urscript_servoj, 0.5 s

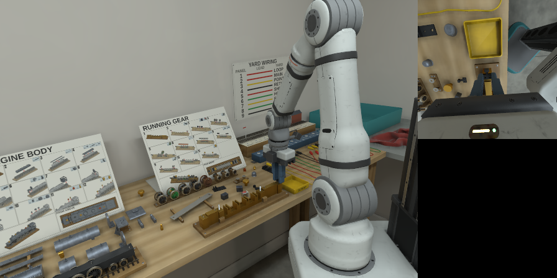R joints 70 6 139 -1 35 71, 168 -306 927, 0 -1 -100, -63 78 0, 17. Torso joints 466. Base. Camera 289 590 1403, 13 -94 -33, -99 -11 -9
servoj([1.2252, 0.1014, 2.4228, -0.0115, 0.6106, 1.2456])
rq_move(214)
set_torso([0.466])
set_base([0.000, 0.000, 0.0000])

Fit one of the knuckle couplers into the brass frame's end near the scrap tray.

servoj([1.2143, 0.1018, 2.4267, -0.0113, 0.6059, 1.2560])
rq_move(254)
